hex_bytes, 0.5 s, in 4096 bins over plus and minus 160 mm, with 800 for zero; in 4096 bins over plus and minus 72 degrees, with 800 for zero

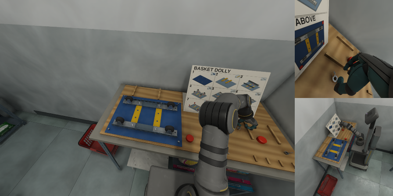R 549 576 335, 0 100 0, 91 0 -42, 12, tips 14 22 90, 14 57 92, 6 37 62. Base. Head 11 45. Camera 1495, 0 71 71, 100 0 0

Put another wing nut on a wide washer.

80B7E790B8018057CFD8D800800800800800800800800800800800800800800
